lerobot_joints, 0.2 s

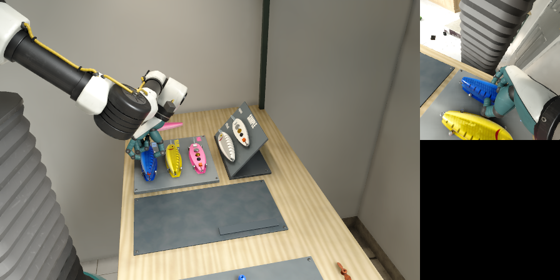R joints -10 51 94 85 -104 -92, 205 -417 36, -30 -8 -95, -24 97 0, 23, tips 17 20 107, 16 73 108, 6 44 66, -10 42 58, -21 41 53. Torso joints 430. Base. Camera -644 -690 646, 84 8 -53, 7 -100 -4
{"j1.pos": -9.8, "j2.pos": 51.5, "j3.pos": 94.3, "j4.pos": 85.1, "j5.pos": -104.4, "j6.pos": -91.9, "grip.pos": 24, "thumb_x.pos": 16.6, "thumb_y.pos": 20.2, "thumb_z.pos": 106.6, "index_x.pos": 16.5, "index_y.pos": 73.0, "index_z.pos": 107.9, "middle_x.pos": 6.5, "middle_y.pos": 44.2, "middle_z.pos": 65.9, "ring_x.pos": -10.1, "ring_y.pos": 41.9, "ring_z.pos": 58.5, "little_x.pos": -21.3, "little_y.pos": 40.6, "little_z.pos": 53.0, "t1.pos": 430.0, "forward.pos": 0.0, "left.pos": 0.0, "turn_left.pos": 0.0}

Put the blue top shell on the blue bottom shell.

{"j1.pos": -7.9, "j2.pos": 48.5, "j3.pos": 91.7, "j4.pos": 81.6, "j5.pos": -106.7, "j6.pos": -93.4, "grip.pos": 21, "thumb_x.pos": 16.5, "thumb_y.pos": 22.1, "thumb_z.pos": 105.7, "index_x.pos": 16.9, "index_y.pos": 69.7, "index_z.pos": 106.9, "middle_x.pos": 6.5, "middle_y.pos": 44.1, "middle_z.pos": 66.0, "ring_x.pos": -10.2, "ring_y.pos": 42.1, "ring_z.pos": 58.1, "little_x.pos": -20.8, "little_y.pos": 40.7, "little_z.pos": 53.1, "t1.pos": 430.0, "forward.pos": 0.0, "left.pos": -0.1, "turn_left.pos": 0.0}
